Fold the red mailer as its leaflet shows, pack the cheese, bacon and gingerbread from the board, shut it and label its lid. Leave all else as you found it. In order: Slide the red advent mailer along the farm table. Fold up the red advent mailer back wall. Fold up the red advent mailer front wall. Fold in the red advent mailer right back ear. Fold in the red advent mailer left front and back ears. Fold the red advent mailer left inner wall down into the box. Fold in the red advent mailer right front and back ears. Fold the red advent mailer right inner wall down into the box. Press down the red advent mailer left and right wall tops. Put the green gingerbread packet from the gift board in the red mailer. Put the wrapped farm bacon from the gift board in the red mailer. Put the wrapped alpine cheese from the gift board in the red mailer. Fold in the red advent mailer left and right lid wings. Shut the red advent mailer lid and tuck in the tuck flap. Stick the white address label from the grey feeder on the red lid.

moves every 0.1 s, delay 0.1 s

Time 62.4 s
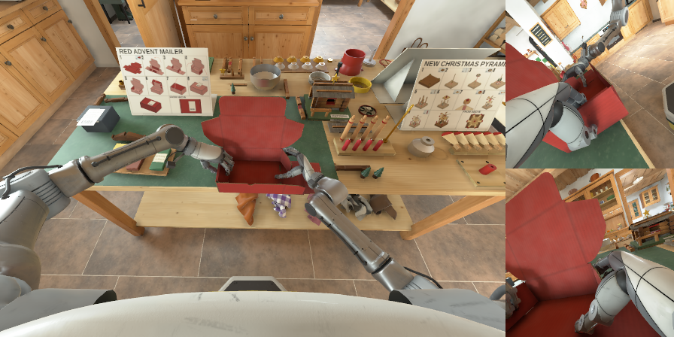C554 R529653367416546531519472594093t510499634i524610635m506607635r488602631e599632248 L471654358518598500402518504018t517460630i525426635m506426633r489426631e381589300 E500554

L502513499499499517500t501480492
L500514499499500512500t501479491
Lt501478491
L497513499499499503500t501477491
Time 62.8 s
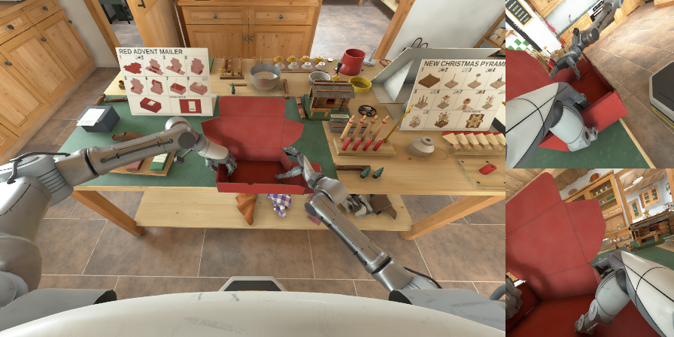C554 R528653367416545531519472594093t510499634i524610635m506607635r488602631e598632248 L471653358499600501400499504019t517463631i524428634m506427633r489428631e384585305 E500554

Lt501477491
Lt502477491
Lt502477491
L496514499499500498500t502477491
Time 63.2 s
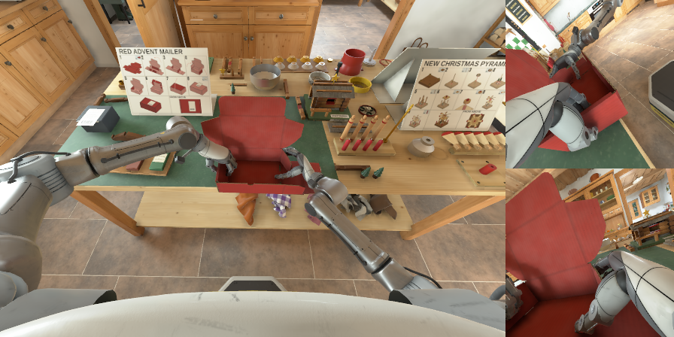C554 R528653367416545531519472594093t510499634i524610635m506607635r488602631e599632248 L471653358499600501400499503019t517463631i524428634m506427633r489428631e384585305 E500554

L495514499498500492500t502477491
L494514499498500488500t502477491r500504499
L494514499499499486500t501477491
L495514499499499486500t501478492
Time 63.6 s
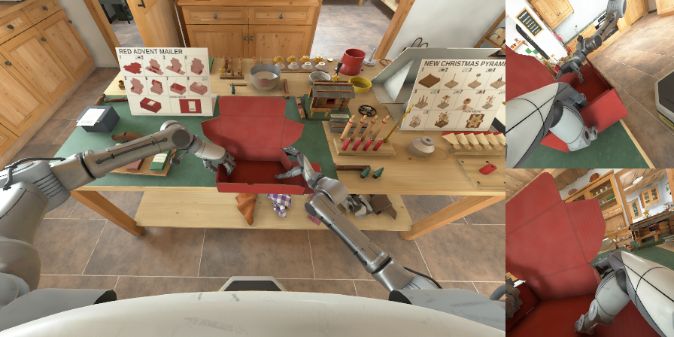C554 R528653367416545531519472594093t510498634i524609635m506607635r488602631e599632248 L471654358513599500401513504018t517462631i525428634m506427633r489427631e382587302 E500554

L496513499499500487500t501479492r500505499
L498512499499500496500t501480492
L501511499499499507500t501481493
L502510499499499514500t501481493
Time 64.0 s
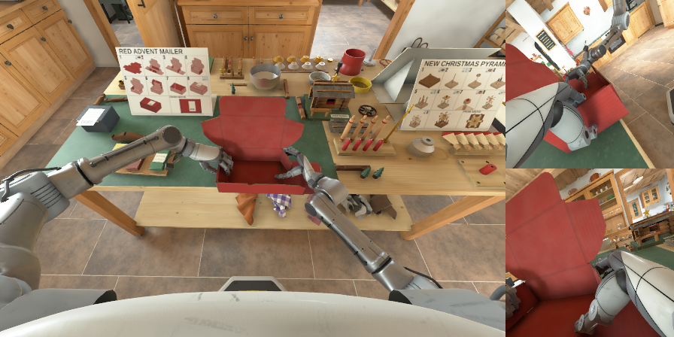C554 R529653367416546531519472594093t510498634i524609635m506607635r488602631e599632248 L471654358525597500403525504018t517459630i525426635m506425634r489425632e381591297 E500554

L502511499499499516500t501481493e506487516
L502511498499500517500t501480492e509489517
L501511498499500517500t501479492r500505499
L500512499499499512500t501478491
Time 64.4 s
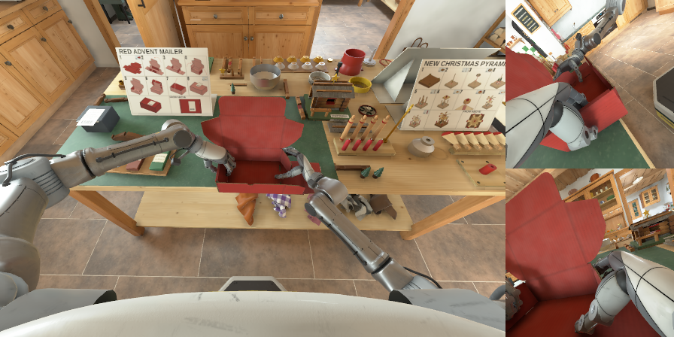C554 R528653367416545531519472594093t510498634i524609635m506607635r488602631e598632248 L471654358505600500400505504019t517462631i525427634m506427633r489427631e382585303 E500554

Lt501478491
Lt502477490
Lt502477490
Lt502477490
L496510500499500501500t502477490
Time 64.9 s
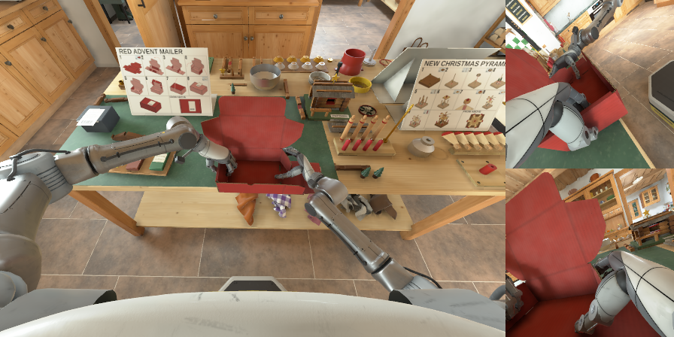C554 R528653367416545531519472594093t510498634i524609635m506607635r488602631e599632248 L471654358499600501400499504019t517463632i524428634m506427633r489428631e384584306 E500554

L496506501499500499500t502477490
L495503502499501498500t502477490
L496500502499501497500t501477491r500504499
L496500502499500495500t501478491
